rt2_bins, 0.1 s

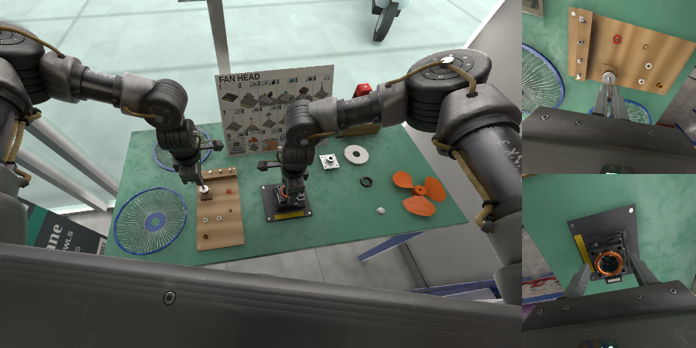R 451 -44 81, 0 0 -100, 97 26 0, 70. L 437 239 117, 0 0 -100, -97 -26 0, 7. Camera 120 8 697, 53 6 -85, 11 -99 0

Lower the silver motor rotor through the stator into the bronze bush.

0 129 127 131 128 128 128 75 128 126 133 128 128 128 255
